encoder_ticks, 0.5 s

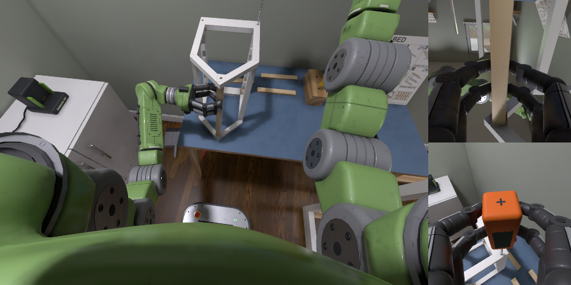R joints 6 68 36 26 90 -110 80, 758 -65 556, 45 77 -44, 87 -50 1, 34, tips 19 -24 144, 18 27 146, -18 28 146, -18 -22 144. L joints 13 -4 37 73 141 -130 -115, 481 42 256, -1 -100 0, 100 -1 0, 14, tips 18 15 145, 18 -15 145, -18 -15 145, -18 15 145. Torso joints 662. Base. Camera 91 9 727, 44 6 -90, 13 -99 0
2119,2821,2455,2345,3075,800,2959,34,19,-24,144,18,27,146,-18,28,146,-18,-22,144,2199,2008,2474,2882,3652,571,734,14,18,15,145,18,-15,145,-18,-15,145,-18,15,145,662,0,0,2048

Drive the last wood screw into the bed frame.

2118,2811,2443,2345,3062,811,2949,20,19,13,124,18,-27,109,-18,-27,110,-18,27,112,2197,2011,2472,2879,3651,572,732,0,19,-19,123,19,35,103,-17,35,101,-17,-33,109,661,0,0,2048
